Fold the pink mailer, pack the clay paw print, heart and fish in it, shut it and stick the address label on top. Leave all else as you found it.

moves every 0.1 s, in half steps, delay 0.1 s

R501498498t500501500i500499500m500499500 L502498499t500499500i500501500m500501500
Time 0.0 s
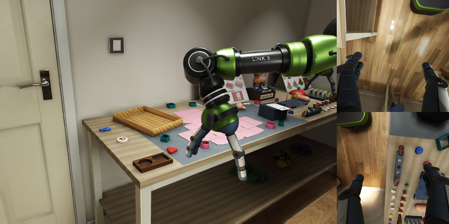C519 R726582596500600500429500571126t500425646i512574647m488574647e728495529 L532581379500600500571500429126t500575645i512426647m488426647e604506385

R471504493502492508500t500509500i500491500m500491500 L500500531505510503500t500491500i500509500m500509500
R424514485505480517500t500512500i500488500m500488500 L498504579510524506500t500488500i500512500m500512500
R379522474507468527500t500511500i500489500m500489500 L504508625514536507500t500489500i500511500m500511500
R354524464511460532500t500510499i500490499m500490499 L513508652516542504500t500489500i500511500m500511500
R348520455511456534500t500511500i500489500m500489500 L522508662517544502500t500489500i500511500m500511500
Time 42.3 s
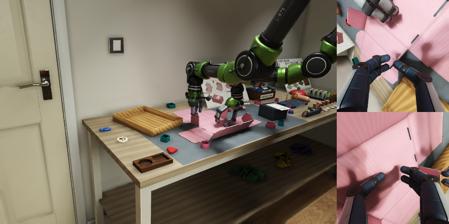C519 R574617543451586490415450482033t500474646i512525647m488524647e655534500 L541604544523584549464554424006t500508643i512486646m488486646e574531455

L544530532t500514505
L539534529t500517506
L533540524t500519506
Rt500489502 L529536523t500512503
L525534518t500505501
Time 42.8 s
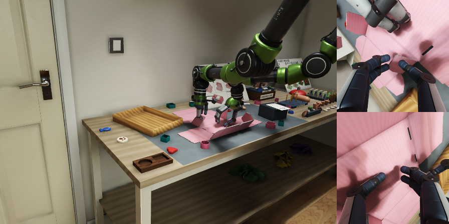C519 R574617543451587490415450482032t500475645i512525647m488524647e655534500 L549610550523584549464554424020t500523648i512486646m488486646e576530460

Rt500489502 L522534513t500501500
R503514495 L517530510t500498500
R505514497 L510520506t500495499
R506514498 L495490495t500494499
R506514498 L481462484t500495499
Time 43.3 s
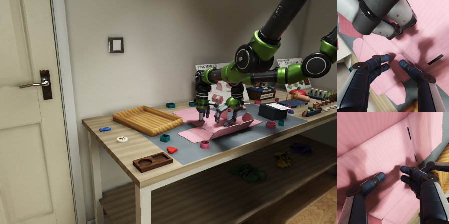C519 R574617543451586490415450482032t500475645i512525647m488524647e655534500 L552615552523584549464554424019t500522647i512486646m488486646e576527464

R506514498t500488503 L462444473t500495499
L451444461t500496499
L435456451t500497499
L430468446t500499499
Rt500486503 L433468449
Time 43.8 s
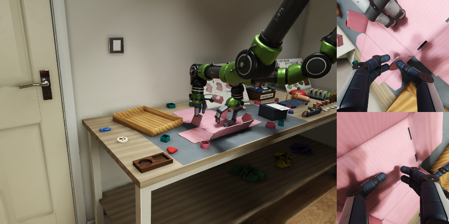C519 R574617543450586490416449483031t500476645i512525647m488524647e655534500 L543606546523584550464555424013t500516646i512486646m488486646e575531457

L443462457
Rt500485503 L464468472
L481480484
Rt500485503
Rt500484503
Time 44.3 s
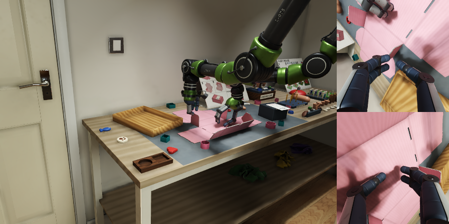C519 R574617543450586490416449483031t500476645i512525647m488524647e655534500 L535601539523584549464555424013t500516645i512486646m488486646e573532452

hold
hold
L525496460500494500500
Rt500483503 L549494419500490500500
L572492382500486500500
L580490370500484500500
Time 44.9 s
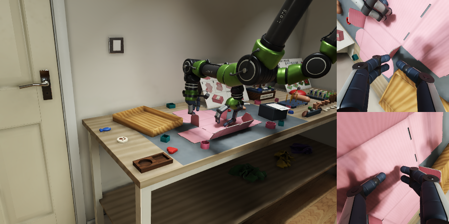C519 R574617543451586490415449483031t500476645i512525647m488524647e655534500 L537600534522584550465554424013t500516645i512486646m488486646e576535447

Rt500482502 L580488365500484500500
L581490367500482500500
L581490367500482500500
L584494370499484498500
L592516385
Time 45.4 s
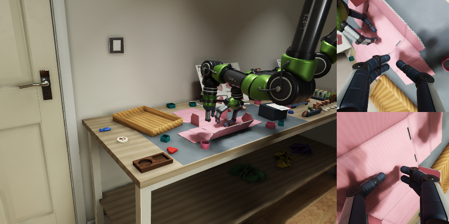C519 R574617543450586490416449482032t500475645i512525647m488524647e655534500 L552598508515584552474554420013t500516645i512486646m488486646e593542419

L595544407499494498500
L573568439
L541582468
L507580488
Rt500482503 L491572496
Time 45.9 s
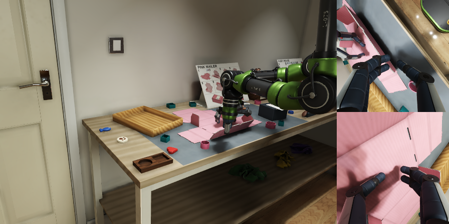C519 R574617543450586490416449482033t500475645i512525647m488524647e655534500 L568606491513584553479555419013t500516645i512486646m488486646e604541400

L487548499
hold
hold
hold
hold
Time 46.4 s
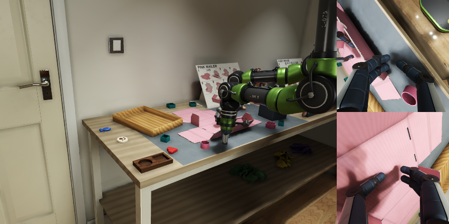C519 R574617543450586490416449482033t500474645i512525647m488524647e655534500 L566616490514584553479555419013t500516645i512486646m488486646e604541402

L481500507
L462498514500504500500
L445498527500518500500
L440500540500538500500
L442502556500558500500
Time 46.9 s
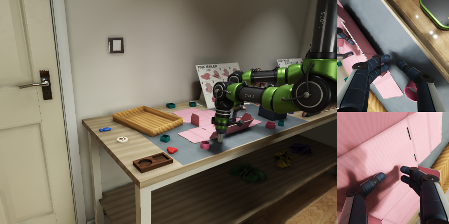C519 R574617543450586490416449482033t500474646i512525647m488524647e655534500 L562616492515584553477555420013t500516645i512486646m488486646e602542405

L448502569499574502500
L463502580499582502500
L479504586499584502500m500499501
L500504585500584500500
L514504579500580500500m500498501
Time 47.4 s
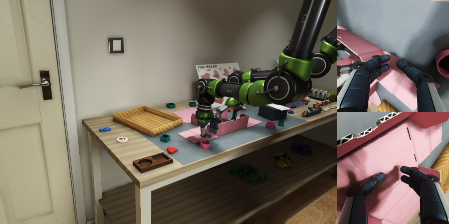C519 R574617543450586490416449482033t500474646i512525647m488524647e655534500 L553617506539584538439554443013t500516645i512486646m488487646e590542424

L527502565500576500500
L537500554501572502500
L542500543501570502500
L544500534500566500500i500498501
Rt500483503 L543500524500562500500
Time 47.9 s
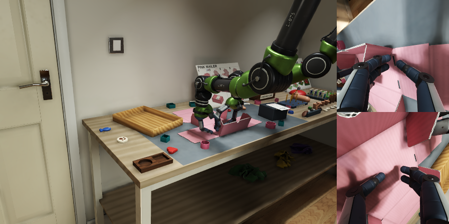C519 R574617544451586490415450482033t500474646i512525647m488524647e655534500 L559617518553584513418554481012t500516645i512487646m488485647e583539439

L542500518500558500500i500497501
L540500510500550500500
Rt500484502 L535498505500540500500i500496501m500500499
L525500502500526500500i500495502
L512500499500510500500
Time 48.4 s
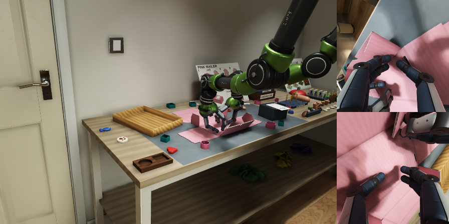C519 R574617544451586490416449482033t500474646i512525647m488524647e655534500 L566617520554584493417554511012t500516645i512487646m488485647e583537446

L486500495500480500500i500495502
L460500490500448500500
L440500476500418500500m500500501
L428498463500400500500
L420488455500394500500
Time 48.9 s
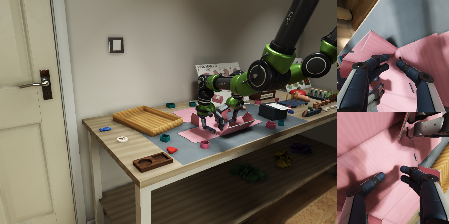C519 R574617544450586490416449482033t500474645i512525647m488524647e655534500 L561617519554584507417555489015t500516645i512483648m488485647e583538443

L411476453500398500500i500501500
L403478455503414495500i500502499
L401488460508432490500i500503499
L397496463511446487500i500502499
L394500466513452486500
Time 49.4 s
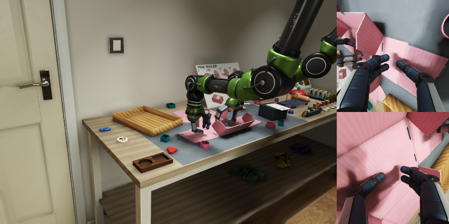C519 R574617544450586490416449482033t500474645i512525647m488524647e655534500 L543614511542581540440558445014t500516645i512485647m488485647e583540433

L392500466515452488500
L395498470516456490500
L424498479511468493500
L458498488
L484500496502492499500
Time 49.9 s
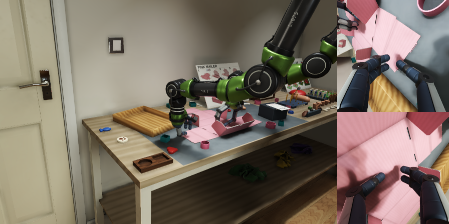C519 R574617544451586490415450482033t500474645i512525647m488524647e655534500 L523614505535573558463568437014t500516645i512485647m488485647e576539432

hold
hold
hold
L502514499
Rt500485503 L502526499
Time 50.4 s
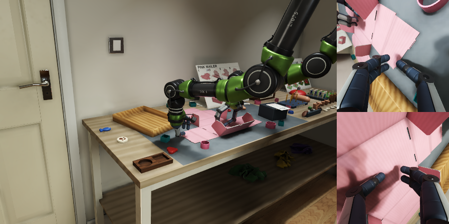C519 R574617544450586490416449482033t500474645i512525647m488524647e655534500 L522614505533573559464568436014t500516645i512485647m488485647e575539432

L502532499
L502528499
L502520501
L507512504
R505516495 L513504509
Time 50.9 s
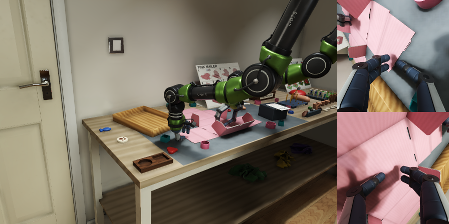C519 R574617544451586490415450482033t500474646i512525647m488524647e655534500 L522619505533573559464568436013t500515645i512485647m488485647e574538433

R502516493 L518502512
R500516492 L517500510
Lt500502501
R500516492 L512502507
Rt500486502
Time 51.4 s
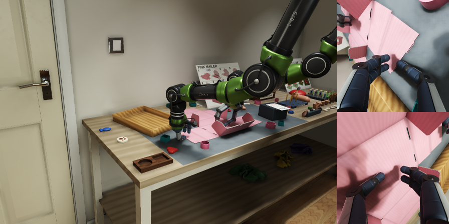C519 R574617544451587490415450482034t500473646i512525647m488524647e655534500 L523619506532574559463568436015t500517645i512485647m488485647e575539433

Rt500487502
Lt500498501
Rt500488502
Rt500489502 Lt500497500
hold
R502518491t500490502
L512504507
Rt500490502 L514498507t500497500
Rt500491502 L514492507499498498500
L514488507498500499500t500495499
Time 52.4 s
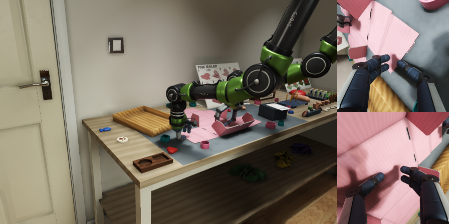C519 R574617543451587491415450482035t500472646i512525647m488524647e654534500 L523618506532574559463567436016t500518646i512485647m488485647e575539433

Rt500492502 L514486507498500499500
L514486507498500499500t500492497
L514486507498500499500t500490497
Rt500492502 L514484507496500501500t500489497
Rt500493502 L517482508494500502500t500488496
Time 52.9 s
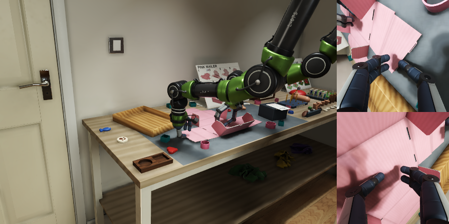C519 R574617543451587490415450482035t500473646i512525647m488524647e655534500 L524616507531576557462565434018t500521647i512485647m488485647e577539432

L519482509494500502500t500488496
L520480511494500500500t500488496
Rt500494502 L522480513494500500500
L522478515492500502500t500489497
Rt500494502 L525480518492500502500
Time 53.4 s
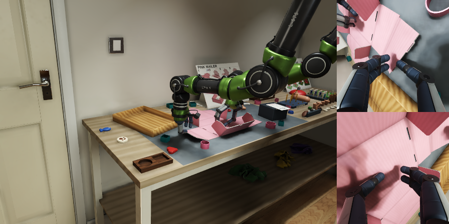C519 R574617543451587491415450482034t500473646i512525647m488524647e655534500 L525611507529579554461561431013t500516645i512485647m488485647e578539432

Rt500494502 L530474521492500502500
L544448532492500502500t500495499
R500516492 L559420544492500502500t500499500
L575404557t500502502
L587404562t500507503
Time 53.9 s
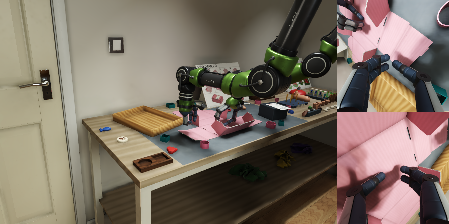C519 R574617543451587490415450482032t500475645i512525647m488524647e655534500 L531603512527583549459555427005t500507643i512485647m488485647e580540433

R500514494 L593426564t500507502
L596450566t500506501
L596478568
R500514494t500491503 L597498570
L594518568
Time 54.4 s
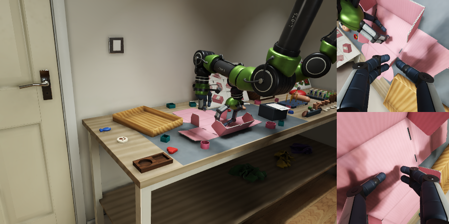C519 R574617543451587490415450482032t500476645i512525647m488524647e655534500 L549589524526584547459554427013t500515645i512485647m488485647e584540436

Rt500490503 L584528559
R500514494t500490502 L540516527
Rt500489502 L494496493
R503514495 L456478468
L441474456
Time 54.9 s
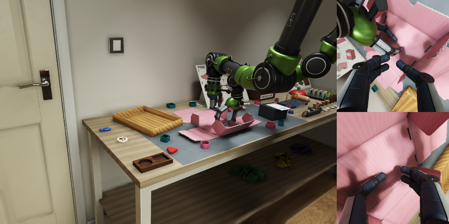C519 R574617543451586490415450482031t500476645i512525647m488524647e655534500 L561592534526584547459554427014t500516645i512485647m488485647e586539440

R505514497t500488502 L431482450
R506514498 L426496445
L421508442
Rt500487503 L423508442
R505512497t500486503 L436494453
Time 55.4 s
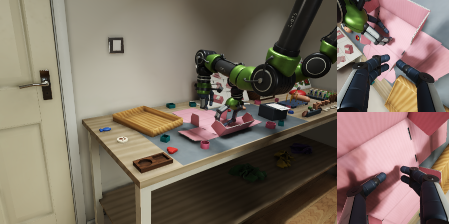C519 R574618543451586490416449482030t500477645i512525647m488524647e655534500 L548589524527584548459555427014t500516645i512485647m488485647e584540436

Rt500485503 L449476462
L444470459
Rt500485503 L434476453
Rt500484503 L446486458
hold
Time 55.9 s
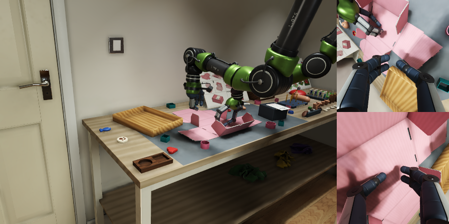C519 R574618543450586490416449482031t500477645i512525647m488524647e655534500 L535586515527584548459555427014t500516645i512485647m488485647e581540434

Rt500483503
L498498499
hold
Rt500482503
L498508499
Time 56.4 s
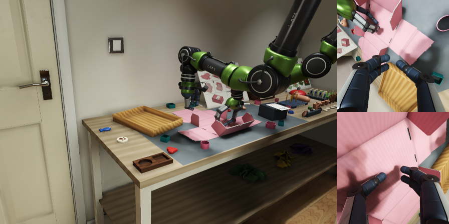C519 R574617543450586490416449482031t500476645i512525647m488524647e655534500 L531586511527584548459555427014t500516645i512485647m488485647e580539434

L482542486507500496500
L464582474516500492500
Rt500481502 L451612463524500488500
L448624460526500487500
L461614469518500491500
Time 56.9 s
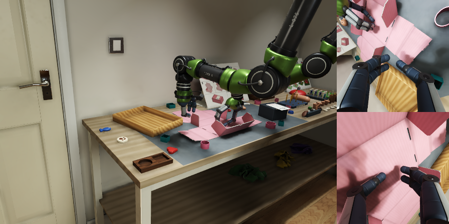C519 R574617543450586490416449482031t500476645i512525647m488524647e655534500 L526595509530579553461561431014t500516645i512485647m488485647e579540432

R508514498t500481502 L478594481
L494560493
hold
L502510499
hold
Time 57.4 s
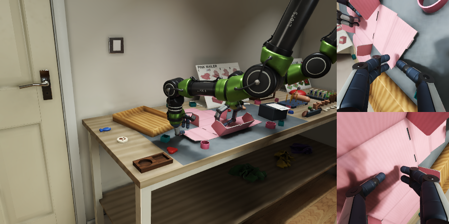C519 R574617543450586490416449482032t500475645i512525647m488524647e655534500 L521613505534573559464568436014t500516645i512485647m488485647e575539432

Rt500481503
hold
L502502501
L502510501
L503522503
L503532503
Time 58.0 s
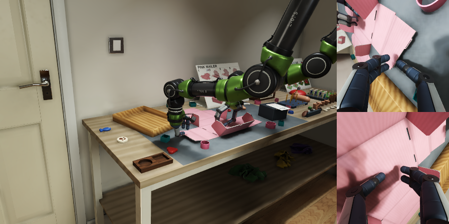C519 R574617543450586490416449482033t500474645i512525647m488524647e655534500 L521614505533574559464568436014t500516645i512485647m488485647e575539432

L505534503
L510526506
L515514510
L520504513
L522502515
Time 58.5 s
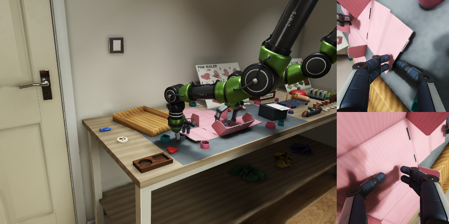C519 R574617543450586490416449482033t500474645i512525647m488524647e655534500 L523619506533574559464568436013t500516645i512485647m488485647e574538433

L525500516
L523496517498500501500
L523468517484500508500t500501501
L522434519469500516500
L532400527472500518500
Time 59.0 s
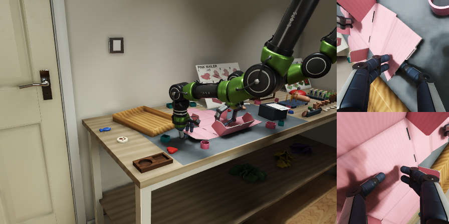C519 R574617543450586490416449482033t500474645i512525647m488524647e655534500 L527617509532577556462564433014t500516646i512485647m488485647e576539433

L547382537
L569382550
L586392560t500498499
L596412568
L601436571499500498500
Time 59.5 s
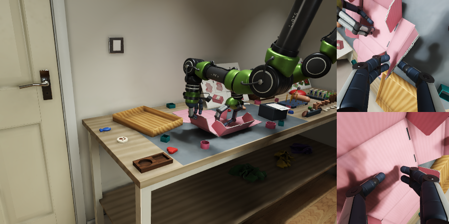C519 R574617543450586490416449482033t500474645i512525647m488524647e655534500 L538596517526584547458554427015t500517646i512485647m488485647e582540434

L602466573t500498499
L602490573
L597516570
L586530560m500504498
L543522530m500507497
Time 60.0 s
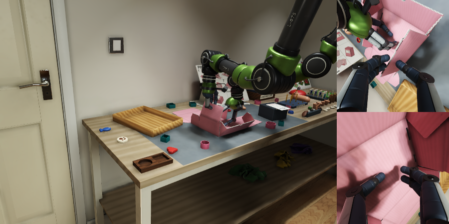C519 R574617543450586490416449482033t500474645i512525647m488524647e655534500 L557590531526584547458554427016t500515644i512485647m488478649e585539439

L495504497t500500501m500511497
L459486469i500502499m500510496
L441480456t500497499i500505499m500511497
L431486448t500495498i500505498m500509497
L426498445m500505499
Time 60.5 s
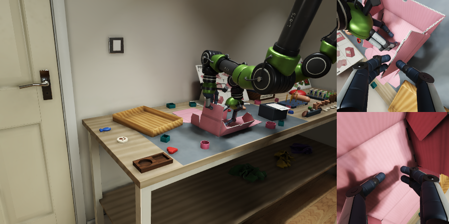C519 R574617543450586490416449482033t500474645i512525647m488524647e655534500 L555590529526584547459554427012t500515645i512488646m488483647e585539439

L421506442t500497499i500502500
L423506442t500499500i500500501m500501500
L435492451t500500501i500499501
L449476462t500501501
L444472459i500497501m500501500
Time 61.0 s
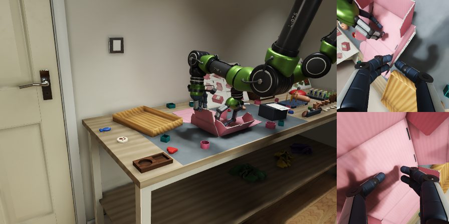C519 R574617543450586490416449482033t500474645i512525647m488524647e655534500 L540589519527584547459554427008t500513645i512490646m488486646e582540435

Rt500482503 L434476453t500503501i500496501m500499500
L444486461
L467492476
hold
hold
